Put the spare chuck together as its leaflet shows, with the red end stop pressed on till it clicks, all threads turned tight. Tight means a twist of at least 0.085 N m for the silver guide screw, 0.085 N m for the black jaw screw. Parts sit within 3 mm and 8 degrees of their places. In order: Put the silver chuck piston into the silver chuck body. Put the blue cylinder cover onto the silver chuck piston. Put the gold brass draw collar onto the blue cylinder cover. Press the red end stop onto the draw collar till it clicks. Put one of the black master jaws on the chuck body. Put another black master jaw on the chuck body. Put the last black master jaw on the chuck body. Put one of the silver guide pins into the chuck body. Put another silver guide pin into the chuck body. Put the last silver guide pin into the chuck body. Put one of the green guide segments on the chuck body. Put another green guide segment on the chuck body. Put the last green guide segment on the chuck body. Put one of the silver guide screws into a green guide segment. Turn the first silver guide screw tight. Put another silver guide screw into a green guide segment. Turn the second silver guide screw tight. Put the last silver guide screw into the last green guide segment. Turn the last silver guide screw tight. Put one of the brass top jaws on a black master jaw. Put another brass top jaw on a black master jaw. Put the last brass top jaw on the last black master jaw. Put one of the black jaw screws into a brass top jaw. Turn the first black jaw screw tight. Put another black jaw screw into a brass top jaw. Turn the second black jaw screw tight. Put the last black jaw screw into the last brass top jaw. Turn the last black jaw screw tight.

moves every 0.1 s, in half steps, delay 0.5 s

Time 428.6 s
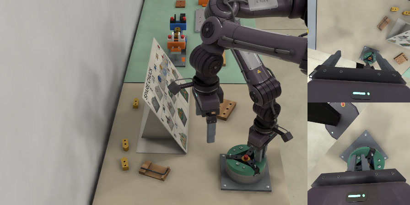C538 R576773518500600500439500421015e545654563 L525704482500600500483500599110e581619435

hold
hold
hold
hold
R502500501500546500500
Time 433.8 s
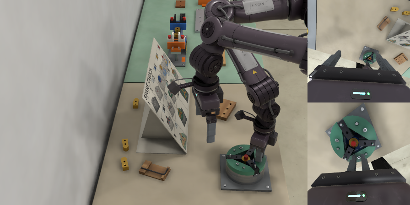C538 R576773518500600501532499595015e544661569 L525704482500600500483500599110e581620435

R502498501500396500500e499500502
R502500501500398500500e500500500
R502500501500396500500e500500500
R502498501500396500500e498504506
R502498501500396500500e498498506
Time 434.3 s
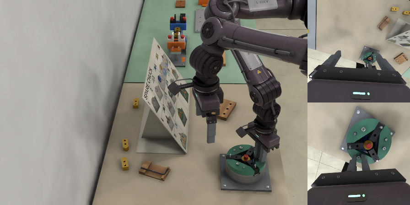C538 R576773518500600500445500583015e545654563 L525704482500600500483500599110e582620435

R502500501500396500500e498504506
R502500501500396500500
R502500501500396500500e500492500
R502498501500396500500e498506511
R504498500500404500500e498500506
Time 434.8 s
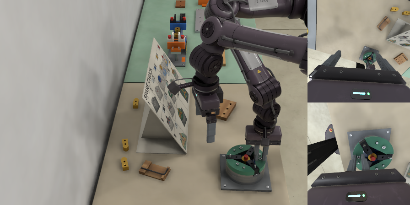C538 R576773518500600501401500488015e545654563 L525704482500600500483500599110e581620435

R502500501500440500500
R502504501500480500485
R502502501500496500500
R502500501500498500500
hold
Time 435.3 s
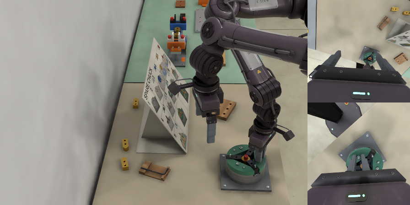C538 R576773518500600500457500410015e545654563 L525704482500600500483500599110e581620435

hold
hold
hold
R502500501500542500500
R502500501500586500500
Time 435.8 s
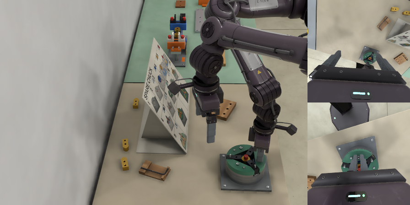C538 R576773518500600501474500403008e545653562 L525704482500600500483500599110e581620435

R502500501500602500500
R503500499500602500500
R503500499499600502500
R503500499499600502500
R503500499500602500500
R503500499500602500500
R500500500500600500500
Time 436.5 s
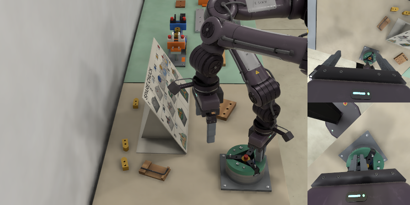C538 R576773518500600501423501437008e545660568 L525704482500600500483500599110e581620435

R500500500499600502500e503524518
R500500500499602502500
R500500500500602500500
R500500500500600500500
R500500500499600502500
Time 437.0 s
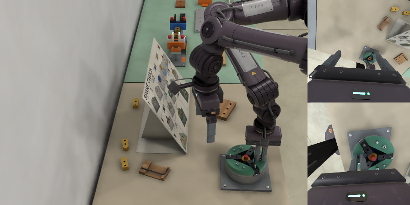C538 R576773518500600501404500529008e545670574 L525704482500600500483500599110e581620435

R500500500499602502500e501506506
R500500500500602500500e498496499
R499500502502600501500e500502500
R499500502502600501500e500500500
R499500502500602500500e502500501
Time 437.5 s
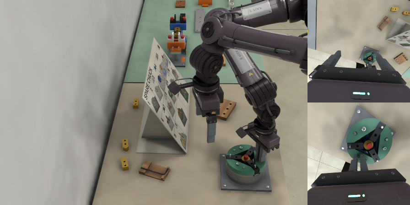C538 R576773518501600500470500596008e547678579 L525704482500600500483500599110e581620435

R499500502500602500500e498492499
R501500503502600501500
R501500503502600501500e499500502
R501500503500602500500e498494499
R501500503500602500500e502502501
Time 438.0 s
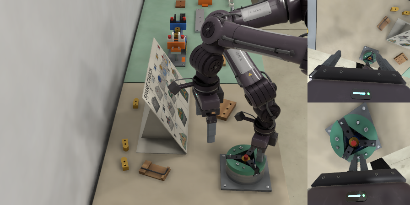C538 R576773517500600500563500578008e547678579 L525704482500600500483500599110e581620435

R501500503500600500500e500496500
R501500503500594500510
R501500503502560501507
R501500503502522501500
R502500501500504500500
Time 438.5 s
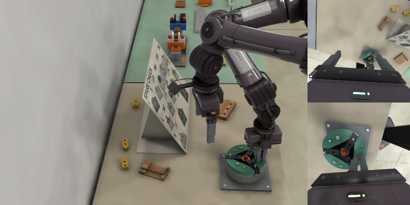C538 R576773517500600500600500500008e547677579 L525704482500600500483500599110e581620435

hold
R504496500
R504492500500492500500
R502494501500458500500e494480494
R502498501500420500500
